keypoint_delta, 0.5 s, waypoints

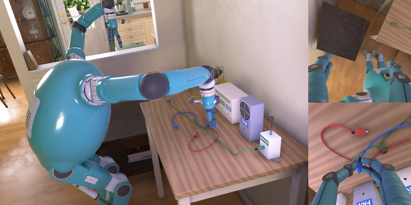R 172 598 986, 6 100 -2, 24 0 97, 6, tips 0 -12 145, 12 11 146, -12 11 146. L -273 309 1558, 0 100 0, 49 0 -87, 126, tips 0 75 145, 12 -74 147, -12 -74 147. Base. Camera 665, -6 42 90, 99 13 0

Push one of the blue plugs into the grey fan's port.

R560512460513500511493500500t500518491i500486494m500487494 L500500500 B500500500
